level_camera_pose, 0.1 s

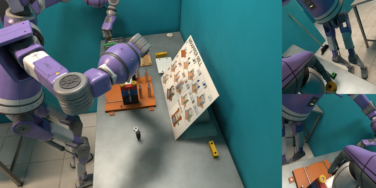R -120 645 745, 0 100 0, -65 0 76, 26, tips 15 19 124, 15 75 125, 7 43 74, -10 40 66. L -256 758 1249, 0 100 1, 39 -1 92, 10, tips 15 -29 124, 16 -62 125, 6 -45 63, -10 -42 56. Base. Camera 878, -5 71 70, 100 7 0
R470661436500600500435500576026t500500500i500500500m500500500r500500500 L436690562500600501539499592010t500500500i500500500m500500500r500500500 B500500500

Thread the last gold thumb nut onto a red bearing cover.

Ri500499500r500501499 L436674562499600500536500593000t502483495i502516495r500501500
